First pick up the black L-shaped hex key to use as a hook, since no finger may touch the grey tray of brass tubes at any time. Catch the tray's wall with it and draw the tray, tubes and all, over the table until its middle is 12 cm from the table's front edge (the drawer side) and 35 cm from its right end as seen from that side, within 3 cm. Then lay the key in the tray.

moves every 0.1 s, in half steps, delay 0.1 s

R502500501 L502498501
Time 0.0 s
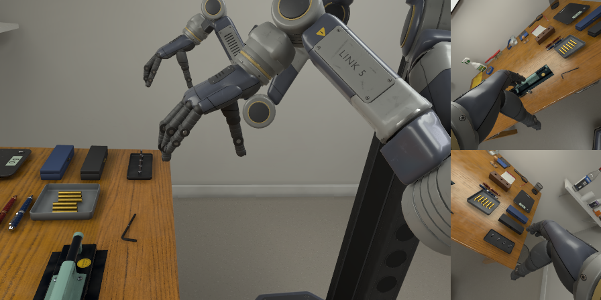C523 R464556492500600500402500482096t515488623i521606624m504606625r487607622l472604602e530567485 L496552375500600500598500518096t515512623i521394624m504394625r487393622l472396602e565540326

Rm500498500
Ri498500500m500481499r500489501l500498501
Ri496500500m500456485r500458494l502476507
Ri495500500m502446462r502437467l506446496
Rm502460457r503451448l507440468
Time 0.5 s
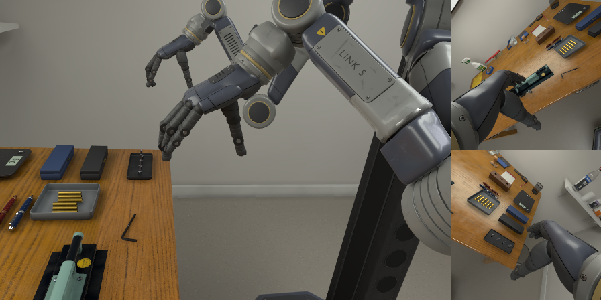C523 R464556492500600500402500482085t515488623i518605624m504571617r487575620l473588608e530567485 L496552375500600500598500518096t515512623i521394624m504394625r487393622l472396602e565540326

Ri498500500m502484470l505463455
Rl501490466
Rm500499494l500500486
Rt500501500i500499500m500500496r500501495l500501494
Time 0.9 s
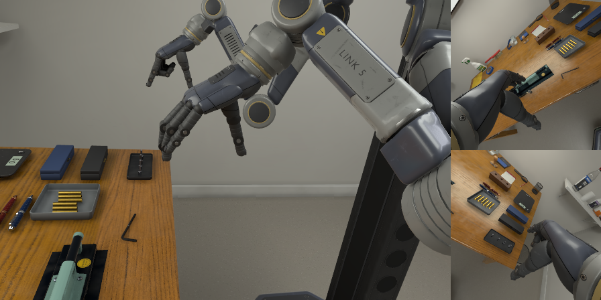C523 R464556492500600500402500482072t515488623i515605624m506544578r490540571l478538564e530567485 L496552375500600500598500518096t515512623i521394624m504394625r487393622l472396602e565540326

R500504492t500509501i500491501m500500497
R499514477500502500500t500514501i500488501r500500497
R497528455500506500500t500514499i500485495
R493542433500508500500t500512493i500486489
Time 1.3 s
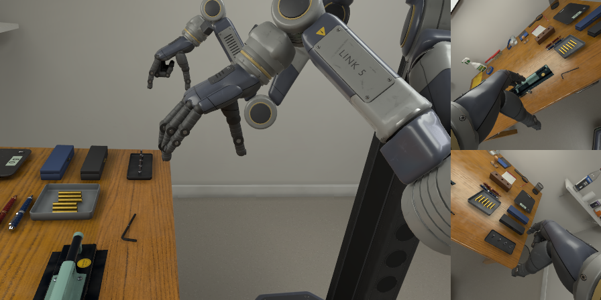C523 R464557489500600500402500483059t515496624i515596625m506544575r490540566l479539560e532568484 L496552375500600500598500518096t515512623i521394624m504394625r487393622l472396602e565540326

R492552419500508500500t500513485i500487483
R491554415501508502500t501510485i501489488
R491554415501508502500t501511489i501490494
R491554415498508501500t501511495i501490499
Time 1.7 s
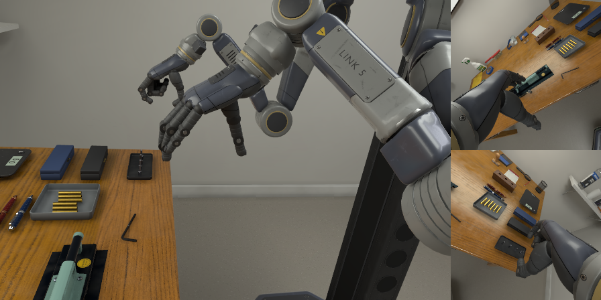C523 R462568473500600500401500489032t516514611i516577609m506544575r490540566l479539560e541571482 L496552375500600500598500518096t515512623i521394624m504394625r487393622l472396602e565540326

R491554415498510501500t501510498i501489500
R492554417500510500500t501509500i501495500
R492554417501508502500t501506500i501496500
R489552416499508502500t500499500i500499499
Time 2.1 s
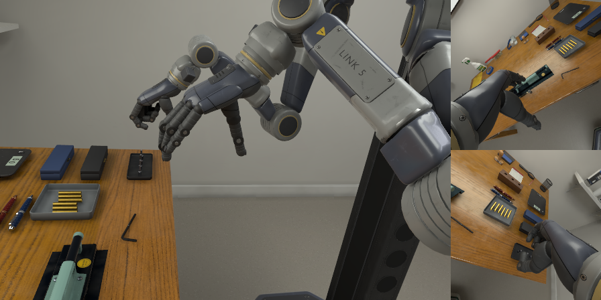C523 R460580454501600500400501496014t517526606i517565608m506544574r490540566l479539560e545572480 L496552375500600500598500518096t515512623i521394624m504394625r487393622l472396602e565540326

R489552416498508501500t500498499i501493498m500500498r500500498l500500498
R490554417500508500500t500499500i500499500m501500500r499500500l501500500
R492556423501508502500t500503500m500500501r500500501
R495558433499508502500t500505499i500497499m500500499r500501500l500501500
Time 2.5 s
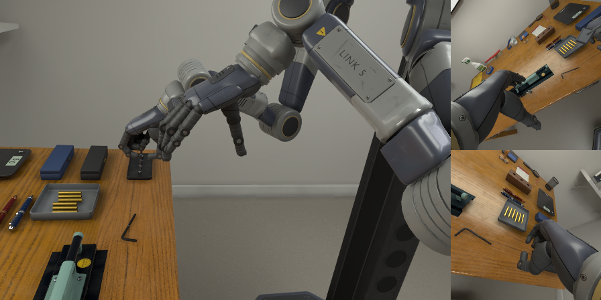C523 R457593435500600501400500502011t517527606i518561607m506544573r490540565l479539559e544571475 L496552375500600500598500518096t515512623i521394624m504394625r487393622l472396602e565540326

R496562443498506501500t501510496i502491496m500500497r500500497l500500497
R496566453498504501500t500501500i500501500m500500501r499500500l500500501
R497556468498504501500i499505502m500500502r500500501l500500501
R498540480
